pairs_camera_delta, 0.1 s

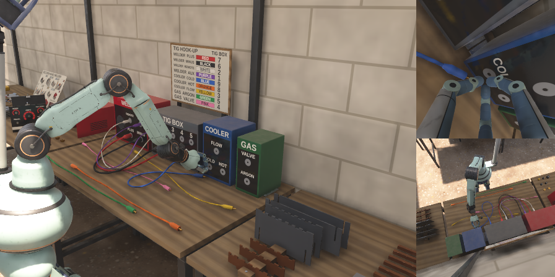R -16 131 1790, 60 34 73, 80 -28 -53, 6, tips 0 -13 146, 9 5 145, -9 5 145. Base. Camera 782, 1 -94 -33

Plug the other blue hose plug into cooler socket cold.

position x=+0 y=+0 z=+0 rotation rx=+0.1 ry=+0.0 rz=+0.0 grip=+5 thumb thumb_x=+0 thumb_y=-1 thumb_z=+1 index index_x=+3 index_y=+1 index_z=+1 middle middle_x=-3 middle_y=+1 middle_z=+1
